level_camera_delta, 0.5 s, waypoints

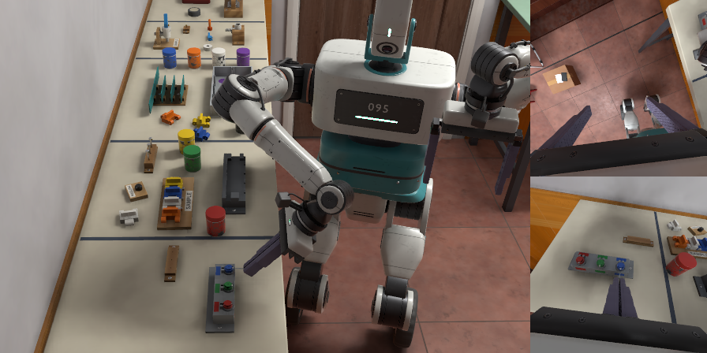R -14 966 933, -64 77 -2, -2 0 100, 2. L 405 744 963, 0 100 0, -97 0 24, 128. Base. Camera 1008, 1 61 79, 100 -2 0

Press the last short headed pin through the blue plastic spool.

R496501500500499500498 L500500500 B500500500
